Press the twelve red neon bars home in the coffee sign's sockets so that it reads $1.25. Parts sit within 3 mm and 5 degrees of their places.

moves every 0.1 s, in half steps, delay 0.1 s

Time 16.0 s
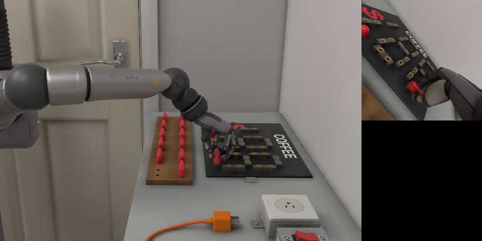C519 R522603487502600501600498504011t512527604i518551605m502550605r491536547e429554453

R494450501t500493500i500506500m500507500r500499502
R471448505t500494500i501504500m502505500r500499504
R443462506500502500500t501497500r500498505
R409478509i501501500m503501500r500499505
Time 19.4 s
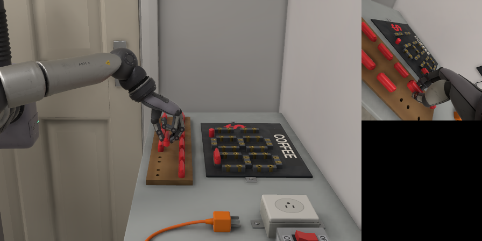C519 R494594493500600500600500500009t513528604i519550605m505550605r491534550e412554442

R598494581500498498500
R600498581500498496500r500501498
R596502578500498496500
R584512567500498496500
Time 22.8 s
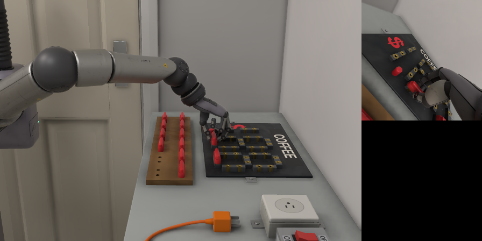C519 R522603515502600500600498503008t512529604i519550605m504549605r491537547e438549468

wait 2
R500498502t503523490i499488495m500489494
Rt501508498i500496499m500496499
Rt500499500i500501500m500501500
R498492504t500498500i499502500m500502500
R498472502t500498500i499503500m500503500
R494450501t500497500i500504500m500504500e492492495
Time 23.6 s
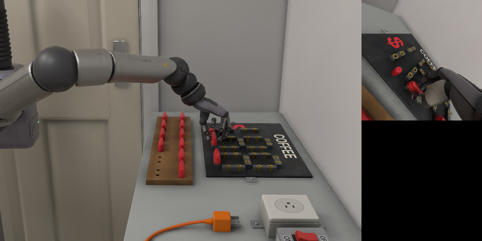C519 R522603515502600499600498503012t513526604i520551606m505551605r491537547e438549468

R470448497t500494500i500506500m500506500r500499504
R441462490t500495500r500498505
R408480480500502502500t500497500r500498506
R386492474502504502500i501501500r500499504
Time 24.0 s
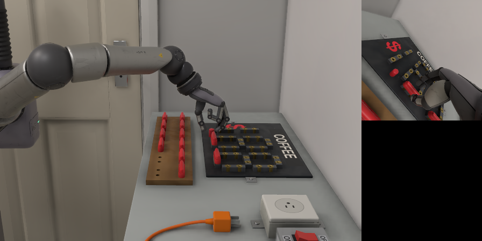C519 R518596514502600499600498503023t513521604i519557605m505557605r491535550e435547465

R374498473502506504500r500499503e423502428
R376504473e425514430
R398516479r500500501e440520442
R425526486500502502500e460522458
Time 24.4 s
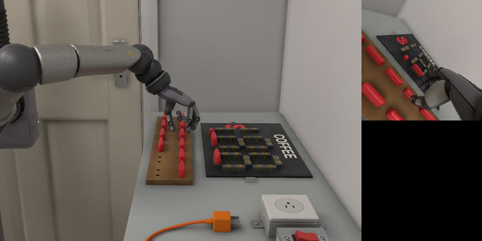C519 R498595509501600500600499501025t513520604i520558605m505558605r492534555e422546453

R457526492
R480520498
hold
hold
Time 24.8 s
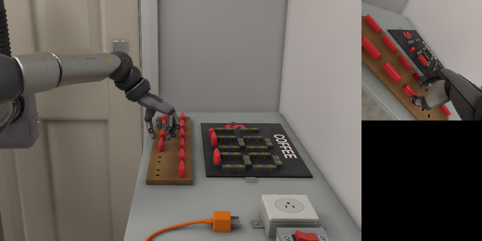C519 R488599507501600500600499500025t513520604i520558605m505558605r492534555e417549448

hold
hold
R500518500500502502500t500504500i500495500m501496500
R502532498t500505500i500494500m501495500
R502530498i500494500m500495500
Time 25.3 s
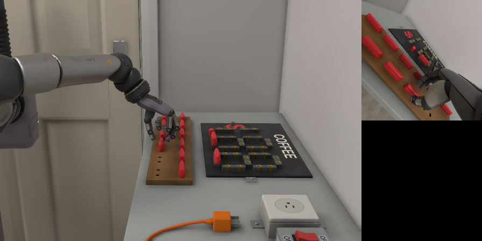C519 R488600507500600500600500500023t513521604i520557606m505557605r492534555e417549448

R500516500t500504500i500494500m500495500
Rt500504500i500494500m500495500
Rt500504500i500494500m500495500
R500500502t500503499i499497499m500498499
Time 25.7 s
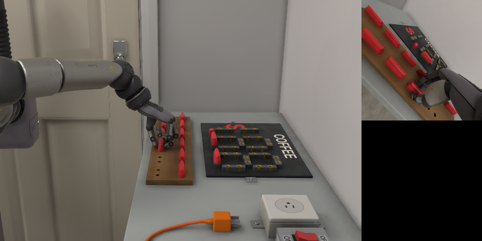C519 R488604506500600500600500499012t513526605i520550606m505551606r492534555e418550448

Rt501511496i498495497m499496497r500500499
Rt502518493i498492496m499493496r500500497
R500498502t502520493i498490496m499492496
R500484502m500491496
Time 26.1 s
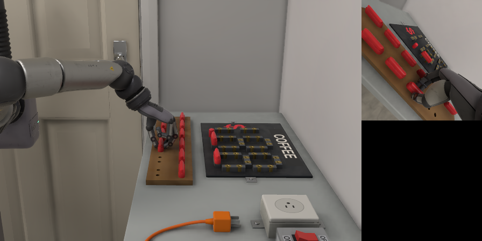C519 R489604506500600500600500499009t513527604i520549605m505549605r492534554e418550448

R502466500r500500498
R513444495r500500498
R531434489r500500498
R563446478498498498500
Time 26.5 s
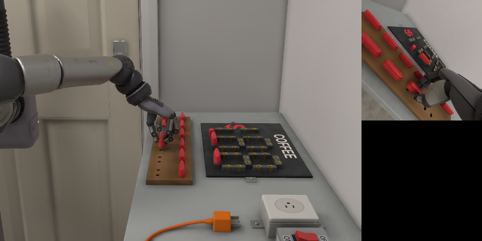C519 R489600506500600500600500499009t513527604i520548605m506549605r492534551e417549448

R592468467r500501498e532498521
R613486457e545508527
R619494454500498498500
R621498454500498496500r500501498
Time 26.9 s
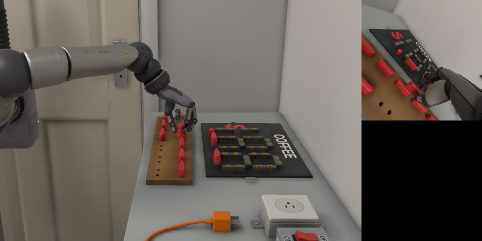C519 R503593501500600500600500500009t513527604i520548605m506549605r492535549e422548452

R621498454
R621500454
R617502456498498496500
R600512462
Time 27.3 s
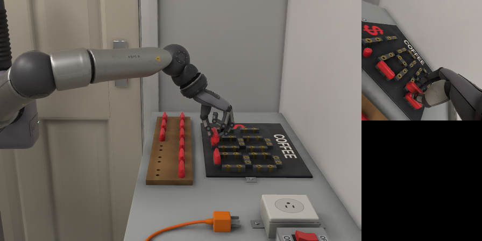C519 R524592493501600500600499501009t513527604i520548605m506549605r491536547e432550460

R578522470
R546534483
R521538492
R504528498e505518494
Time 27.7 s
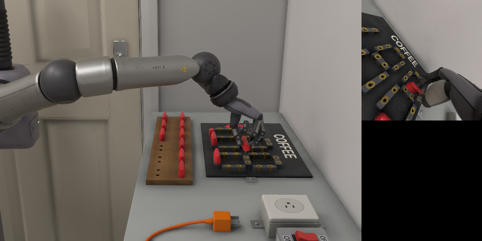C519 R539596487502600500600498502009t513527604i520548605m506549605r491536547e442556468

hold
hold
hold
hold
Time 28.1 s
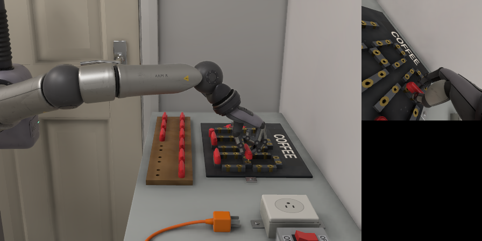C519 R539600486502600500600498502009t513527604i520548605m506549605r491536547e442558467

hold
hold
R498496502
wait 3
R498500502502506498500
R498504500502510498500
R498514500
R500522500
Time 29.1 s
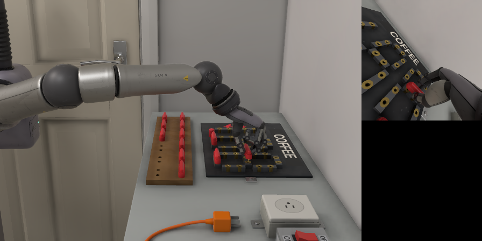C519 R539600487503600500600497499009t513527604i520548605m506549605r491536547e442558467

R500520502
R500514502
hold
hold
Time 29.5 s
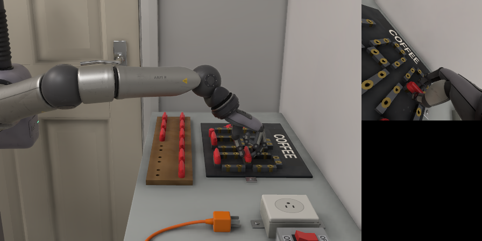C519 R539602486504600501600496497009t513527604i520548605m506549605r491536547e442558467

R500514500t504527488i497486494m499488494
R500516502t504529486i497485494m499487494
R502524502i497485493m498487493
R502530502t504529486
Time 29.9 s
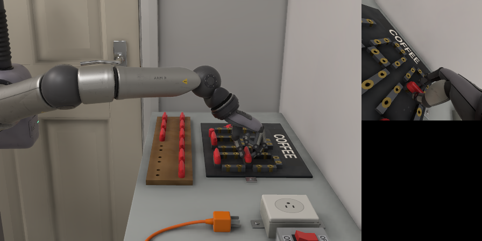C519 R539602486504600501600496497008t513528604i519548605m507549605r491536547e442558467

R502532500i498484493
R502524498
R500508498
R500494496
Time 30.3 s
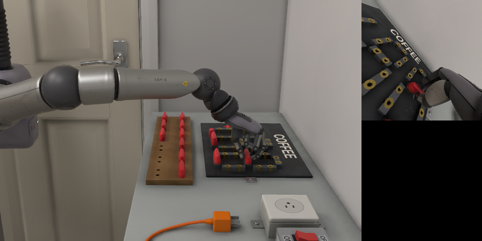C519 R539603487504600501600496498008t511528604i516548605m502549604r491536547e442558467

R500492496
hold
R498494498
hold
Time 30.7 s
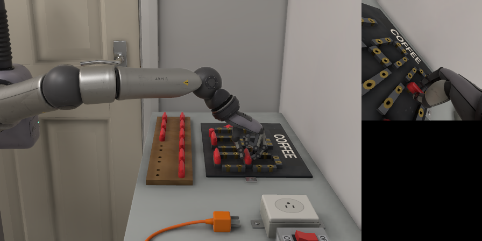C519 R539603487503600501600497498008t511528604i516548605m502549605r491536547e442558467

hold
R498496498t504522491i501486494m502490495
Rt501508498i501496499m501497499
Rt500499500i499501500m499501500
R498490500t500498500i499502500m499502500
R498470500t500497500i499503500m499503500
R494450503t500497500i499504500m499504500
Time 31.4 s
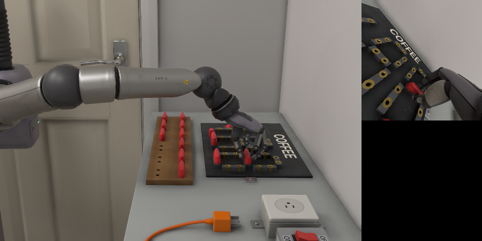C519 R539602486503600501600497497013t511525604i516551605m502551605r491536547e442558467

R476450518t501495500i501506500m501506500r500499504
R454464535t501496500i503505500m502505500e474474479
R430480553500500502500t501498500i503504500r500499505
R413490565i503502500m502501500r500499505
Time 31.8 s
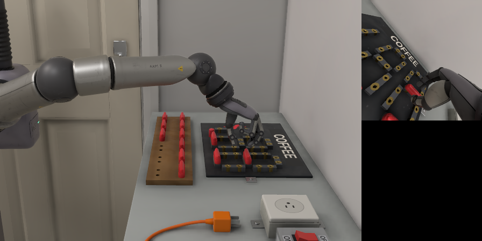C519 R535595490503600500600497497023t512521604i517557605m503557605r492535550e440554466

R402496572500498502500
R400498576500498502500
R398498576r500500501e462474480
R398498576500498504500
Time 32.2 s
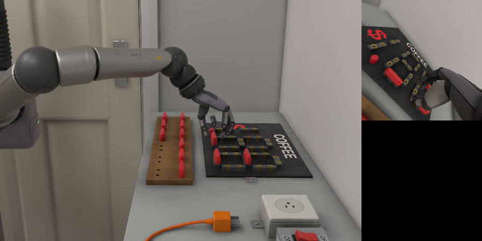C519 R519595502502600500600498498024t512521604i519558605m505558605r492534555e432548461

R398498574
R400500574
R402502574500498502500
R406504571e485476507
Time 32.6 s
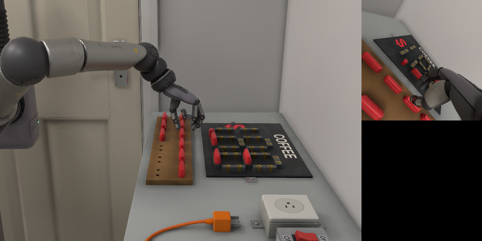C519 R502595514501600500600499499024t512521604i520558605m505558605r492534555e426543459

R424514558500498502500e493484507
R444526540
R469526525
R487520513
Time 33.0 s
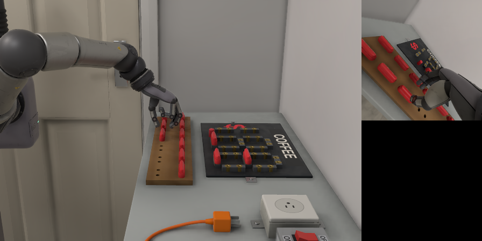C519 R489598523501600500600499499024t512521604i520558605m505558605r492534555e424540461

R495510506
hold
hold
hold
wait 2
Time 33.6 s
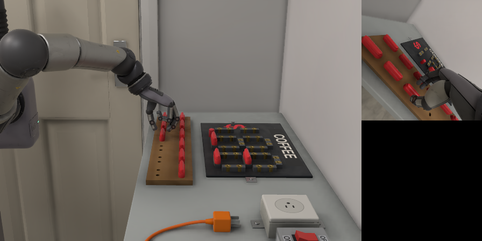C519 R488600524500600500600500500024t512521604i520558605m505558605r492534555e425540461

hold
R502500502
hold
R500500502
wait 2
R500516500t500504500i500495500m500495500
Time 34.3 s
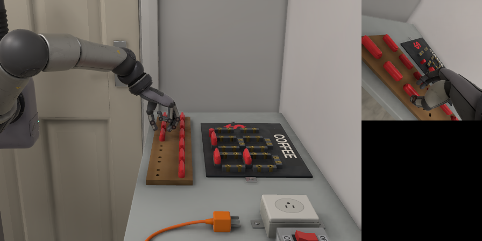C519 R488600524500600500600500500024t512521604i520558605m505558605r492534555e425540461

R500530500
R500530500500500502500t500504500i500494500m500495500
Rt500504500i500494500m500495500
R500506502i500494500m500495500
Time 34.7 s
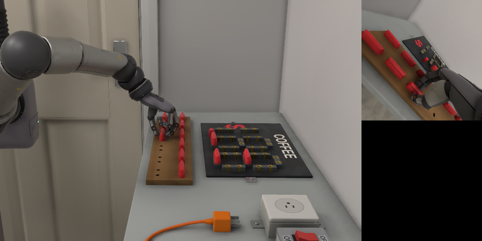C519 R488604524500600500600500500015t512525604i520552606m505552605r492534555e426541461

Rt500503500i500494500m500495500
Ri500498499m500499499
Rt501511497i499495498m500497498r500500499
Rt502519493i498492496m500494496r500500497
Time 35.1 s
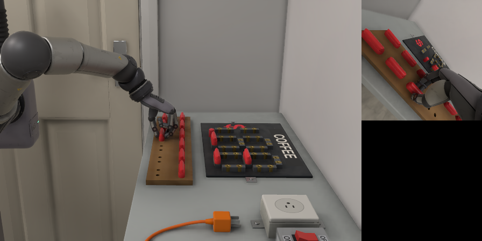C519 R489604524500600500600500500011t512525605i520549606m505549605r492534555e426541461

R500496502t503520492i498491496m500492496
R500484502i498490496m500491496
R502466502t502518493i499489496r500500498
R512446499r500500498
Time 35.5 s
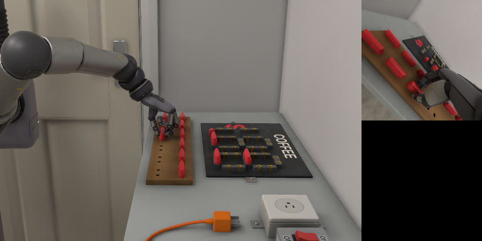C519 R489603524499600500600501500009t513528604i519549605m506549605r492534552e426541461

R531436495500500498500i498489496r500500498e498494504
R563446490e513502511
R592466485r500501498e532510523
R612486481498502498500e545516533
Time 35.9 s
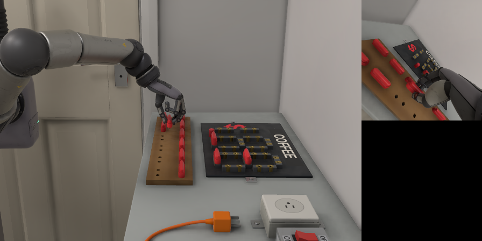C519 R495594523500600500600500499009t512528604i520549605m506549605r492534550e426539462

R621494480e552522538
R621498478t503518493r500501498
R623498478500500496500
R621500478
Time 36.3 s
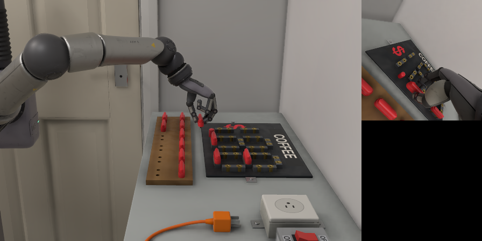C519 R516592519500600500600500499009t512528604i520549605m506549605r492535548e434543468

R619502480
R600512484
R578524488
R545534493e528538525
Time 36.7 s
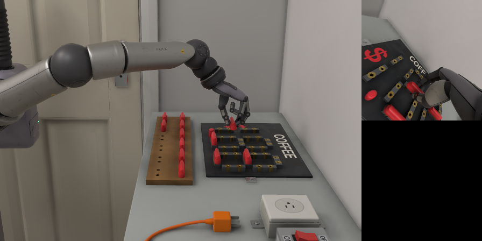C519 R535594515501600500600499499009t513528604i520549605m506549605r492536547e444549478

R521538496e516530506
R504528500
R500512502500502498500
hold
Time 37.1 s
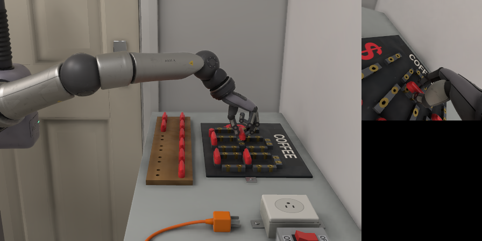C519 R540600514502600500600498499009t513528604i520549605m506549605r492536547e448555481

R498498502
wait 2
R498498502
hold
R498502502
R496506500498502498500
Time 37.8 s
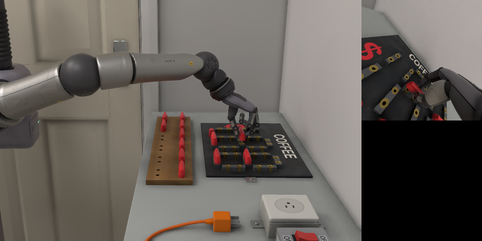C519 R540600515502600500600498498009t513528604i520549605m506549605r492536547e448555481

R498516500
R498522500
R500520502
hold
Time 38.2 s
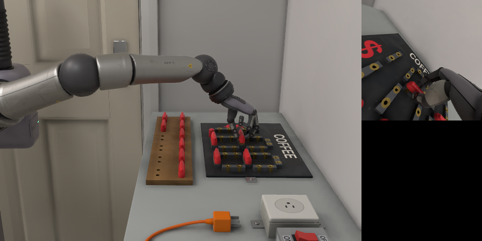C519 R540602514504600500600496497009t513528604i520549605m506549605r492536547e447555481

hold
R500514500
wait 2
R500516500t504526488i498486494m498487493
R500518500t505529486i497484493m498485492r500501500
R500526500m499486493
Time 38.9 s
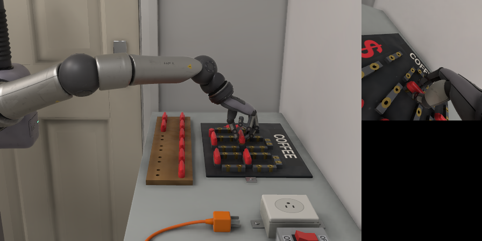C519 R540602514504600500600496497008t513528604i520548605m505549605r492536547e448555481

R502534500t505529486
R502534500
R502530500t504529486
R500510500
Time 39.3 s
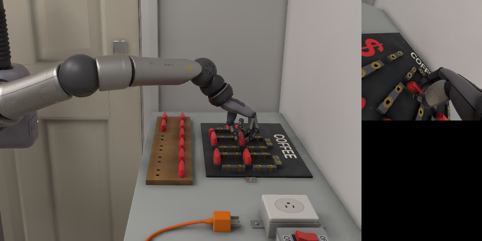C519 R540604515504600500600496497008t512528603i518548605m503549604r492537547e448556481

R500496498
R498494498
hold
hold
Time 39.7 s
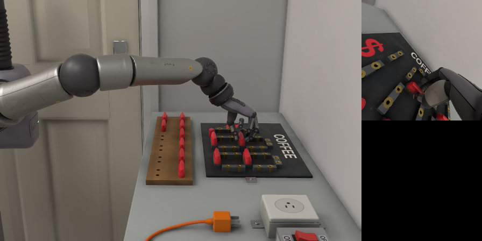C519 R540603515503600500600497497008t511528604i518548605m503549605r492537547e448555481

hold
R498498500t503516495i499491497m501492497
Rt500499500i500499500m500499500
Rt500499500i500501500m500501500
R498492500t500498500i500503500m499503500
R498472500t500497499i500504499m499504499
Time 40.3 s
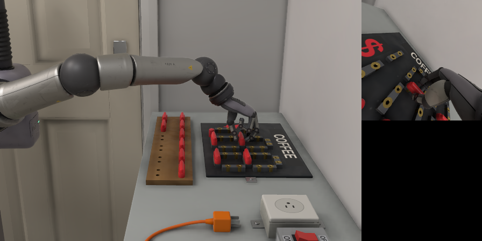C519 R540603515503600500600497497012t511526604i519550606m503550605r492537547e447555481

R496450498t500494500i500508500m500507500r500499502
R480450482t501496500i501506500m502505500r500499504
R458462459r500499504e467478446
R435480433500500502500m502501500r500499505e449480414
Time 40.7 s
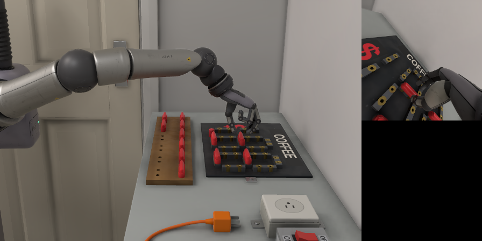C519 R538597513503600499600497497023t512521604i519557605m503557605r492536550e446553481

R420490415t500500501r500499504e434486397
R413496407500498502500t500500501m501501500r500499504
R409498404
R409498404502498504500
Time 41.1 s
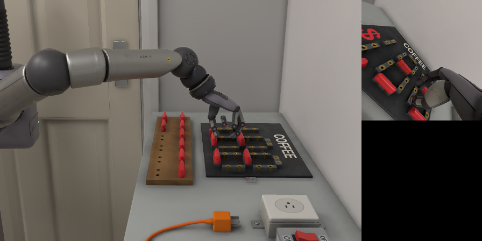C519 R525595498503600499600497498024t512521605i519558605m505558605r492534555e436550464

R409500404502498504500
R409500406500498504500
R413504411500498504500e415550423
R429514426
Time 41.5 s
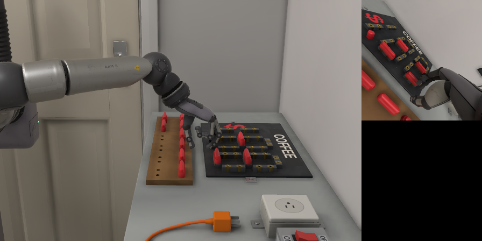C519 R510595481501600500600499499024t512521605i519558605m505558605r492534556e421553448

R449526447500498502500
R471526471
R487520489
hold
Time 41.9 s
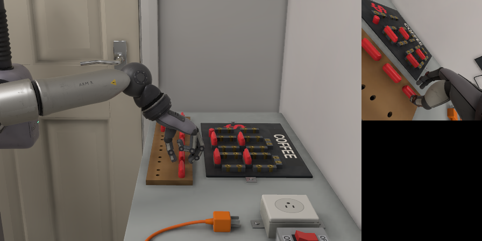C519 R501599472500600500600500500024t512521605i519558605m505558605r492534556e410561439

hold
hold
hold
R500516500t500505500i500496500m500496500
R502532498500502500500t500506500i500495500m500495500
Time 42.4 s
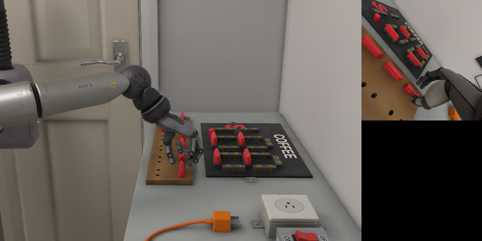C519 R501600472500600500600500500024t512521605i519557605m505558605r492534556e410562439

R502530498t500506500i500495500
Rt500506500i500495500m500495500
R500504502t500505500i500495500m500495500
Rt500500499i500494500m500495500
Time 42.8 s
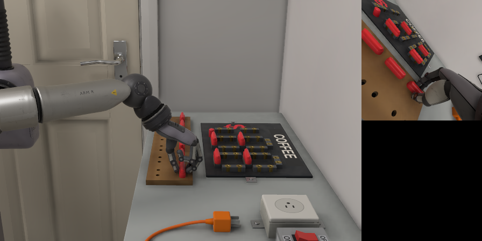C519 R501604471500600500600500499012t512527605i520551606m505552605r492534556e410563439

Rt501505498i500497499m500498499
Rt502514495i499495497m500496497r500500498
Rt503522492i499493496m500494496
R498498502t503522492i498491497m499492497r500500497
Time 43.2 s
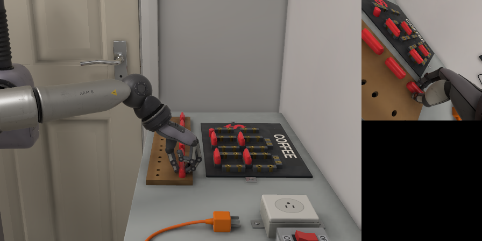C519 R501604471500600500600500499010t512528604i520550605m505551605r492534555e410563439

R500484502i498490497m499492497
R502466504m499491496r500500498
R512444515t502519493i499489496r500500498
R527432531r500500498
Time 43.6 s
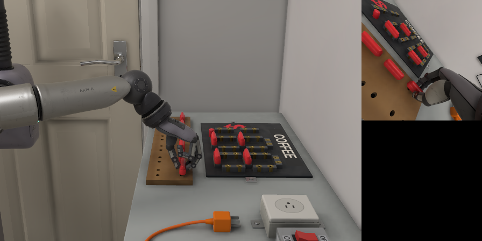C519 R502601472500600500600500499009t513530604i519551606m505551605r492534552e410562439

R553444556500500498500
R574466578r500500498
R589486592498502496500e589458577
R591496596
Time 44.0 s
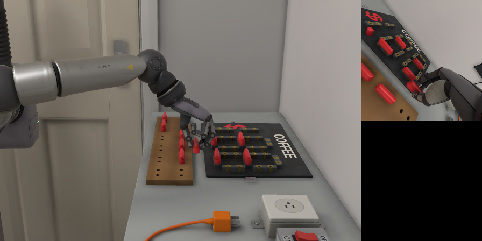C519 R511593481501600500600499499009t512529604i520550606m505551605r492534550e418554446

R578500582r500501498
R560500564500500496500
R536498540
hold
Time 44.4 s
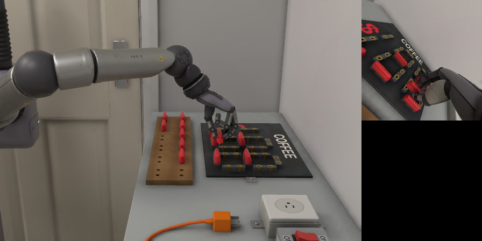C519 R524593494502600500600498498009t512529604i520550606m505551605r492535547e432549459

Rr500501499
hold
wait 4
R496498500
hold
